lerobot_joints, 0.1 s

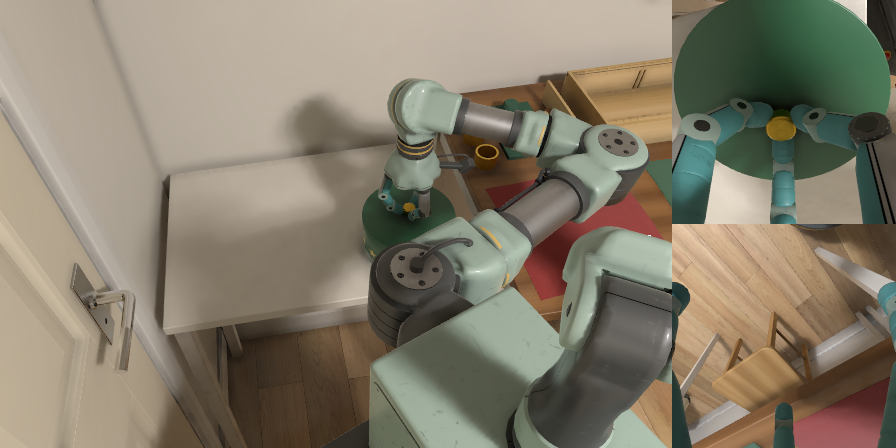R joints 90 4 -78 107 -132 127 147, 378 56 154, 0 0 -100, 0 100 0, 142, tips 0 -82 147, 71 41 147, -71 41 147. L joints 88 3 85 130 50 118 93, 242 488 109, 1 1 -100, -8 -100 -1, 15, tips 0 14 144, 15 -10 145, -13 -9 144. Torso joints 285. Base. Camera -197 -73 884, 30 58 -75, 87 -50 -4
{"right_j1.pos": 89.5, "right_j2.pos": 4.1, "right_j3.pos": -77.8, "right_j4.pos": 106.7, "right_j5.pos": -132.3, "right_j6.pos": 127.4, "right_j7.pos": 147.5, "right_grip.pos": 100, "right_thumb_x.pos": 0.0, "right_thumb_y.pos": -81.8, "right_thumb_z.pos": 146.7, "right_index_x.pos": 70.7, "right_index_y.pos": 40.8, "right_index_z.pos": 146.7, "right_middle_x.pos": -70.7, "right_middle_y.pos": 40.8, "right_middle_z.pos": 146.7, "left_j1.pos": 87.7, "left_j2.pos": 2.7, "left_j3.pos": 84.8, "left_j4.pos": 129.9, "left_j5.pos": 49.6, "left_j6.pos": 117.5, "left_j7.pos": 93.2, "left_grip.pos": 11, "left_thumb_x.pos": 0.0, "left_thumb_y.pos": 13.8, "left_thumb_z.pos": 144.2, "left_index_x.pos": 14.6, "left_index_y.pos": -9.7, "left_index_z.pos": 145.2, "left_middle_x.pos": -13.3, "left_middle_y.pos": -8.5, "left_middle_z.pos": 144.2, "t1.pos": 284.9, "forward.pos": 0.0, "left.pos": 0.0, "turn_left.pos": 0.0}

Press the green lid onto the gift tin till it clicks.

{"right_j1.pos": 89.6, "right_j2.pos": 4.0, "right_j3.pos": -77.8, "right_j4.pos": 106.4, "right_j5.pos": -132.2, "right_j6.pos": 127.5, "right_j7.pos": 147.4, "right_grip.pos": 100, "right_thumb_x.pos": 0.0, "right_thumb_y.pos": -81.8, "right_thumb_z.pos": 146.7, "right_index_x.pos": 70.7, "right_index_y.pos": 40.8, "right_index_z.pos": 146.8, "right_middle_x.pos": -70.7, "right_middle_y.pos": 40.8, "right_middle_z.pos": 146.8, "left_j1.pos": 87.6, "left_j2.pos": 2.7, "left_j3.pos": 84.9, "left_j4.pos": 129.5, "left_j5.pos": 49.1, "left_j6.pos": 117.7, "left_j7.pos": 93.7, "left_grip.pos": 19, "left_thumb_x.pos": 0.0, "left_thumb_y.pos": -14.4, "left_thumb_z.pos": 125.1, "left_index_x.pos": -22.3, "left_index_y.pos": 13.0, "left_index_z.pos": 112.8, "left_middle_x.pos": 21.0, "left_middle_y.pos": 11.9, "left_middle_z.pos": 113.9, "t1.pos": 284.4, "forward.pos": 0.1, "left.pos": -0.1, "turn_left.pos": 0.0}
